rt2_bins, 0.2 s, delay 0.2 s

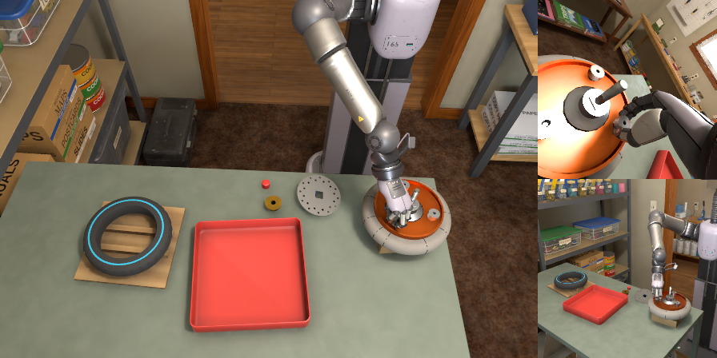R 599 -48 120, -1 0 -100, 90 44 -1, 17, tips 13 25 104, 20 54 104, 5 56 105, -8 35 48. Base. Camera 1129 -300 984, -58 -3 -81, -5 100 0

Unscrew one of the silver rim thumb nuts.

0 128 128 128 129 127 197 249 127 127 128 128 128 128 128 128 128 127 129 127 128 128 128
